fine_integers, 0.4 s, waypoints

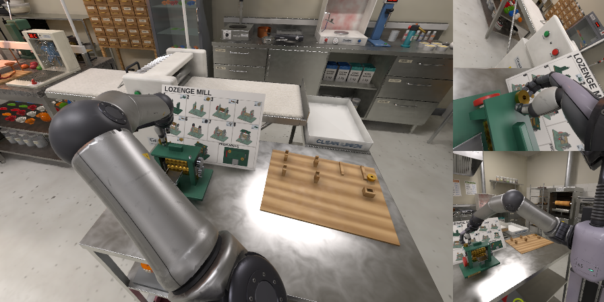R 408 -605 160, 1 1 -100, 53 -85 0, 24, tips 13 21 105, 20 58 106, 5 57 106, -8 33 55. Base. Head -78 40. Camera 69 -86 597, 16 -75 -64, -98 -21 0
40820,-60489,16037,-30168,-8676,-173,2419,1255,2056,10534,1986,5814,10589,491,5655,10582,-804,3338,5539,0,0,0,-13597,6988

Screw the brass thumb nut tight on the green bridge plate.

40831,-60427,16041,-30621,-6809,-157,366,1777,6059,8462,1775,3704,9813,391,3940,9684,-804,3338,5239,8,-7,0,-13593,6988
